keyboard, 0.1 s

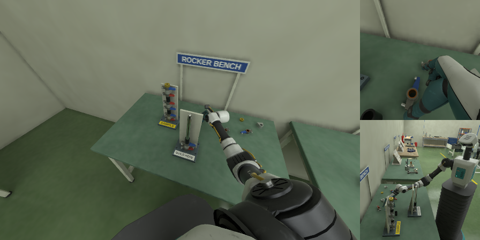R 173 649 651, -54 82 19, 33 0 94, 71, tips 15 -12 123, 15 104 124, 6 43 74, -10 40 66, -22 39 59. Base. Head -26 44. Camera 703, 1 72 70, 100 -2 0

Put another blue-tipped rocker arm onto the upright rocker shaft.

> a2 f7 w1 x1
